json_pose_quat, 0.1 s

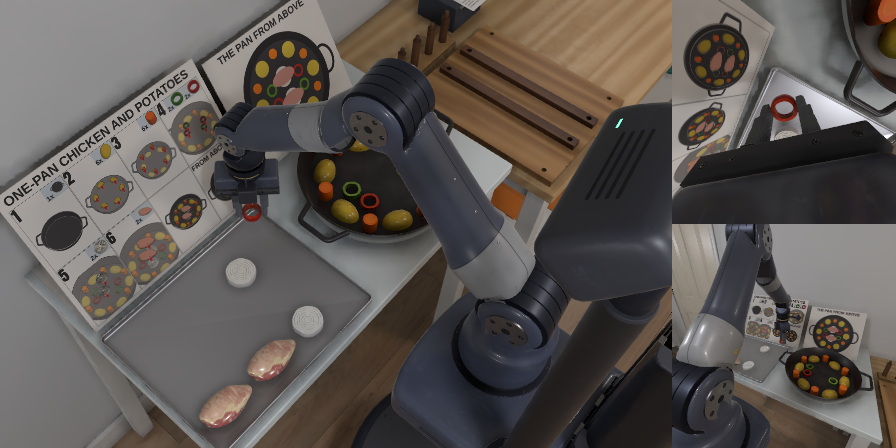R 572 73 931, 0 0 -100, -71 -71 -1, 35. Base. Camera -67 578 2072, 36 -43 -83, -75 -66 1
{"arm": {"position": [0.572, 0.073, 0.931], "rotation": [0.002, -0.924, 0.382, -0.002], "gripper": 0.035}, "base": [0.000, 0.000, 0.000]}

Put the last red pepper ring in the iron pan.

{"arm": {"position": [0.571, 0.070, 0.935], "rotation": [0.002, -0.927, 0.376, -0.001], "gripper": 0.033}}
